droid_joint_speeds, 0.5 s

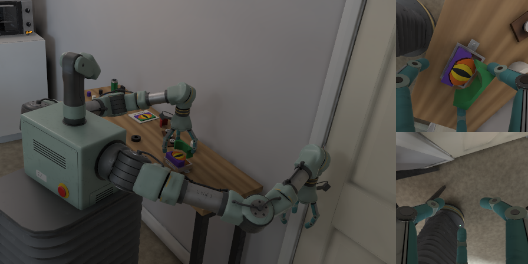R joints 60 62 -32 70 128 -149 -153, 475 -574 93, 0 4 -100, -86 -50 -2, 70, tips 0 -43 147, 38 22 147, -37 22 147. L joints 79 6 -65 72 124 -138 -23, 564 5 90, 0 0 -100, 72 69 0, 110, tips 0 56 145, 60 -35 146, -55 -33 146. Torso joints 280. Base. Camera -704 -921 971, 74 49 -46, 60 -80 11

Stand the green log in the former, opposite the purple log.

[0.00, 0.00, 0.00, 0.00, 0.00, 0.00, 0.00, 0.50, 0.000, 0.000, 0.000, 0.000, 0.000, 0.000, 0.000, 0.000, 0.000, -0.02, -0.05, -0.07, -0.04, -0.04, -0.02, 0.02, 0.33, 0.000, 0.000, 0.000, 0.000, 0.000, 0.000, 0.000, 0.000, 0.000, 0.000, 0.000, 0.000, 0.000]
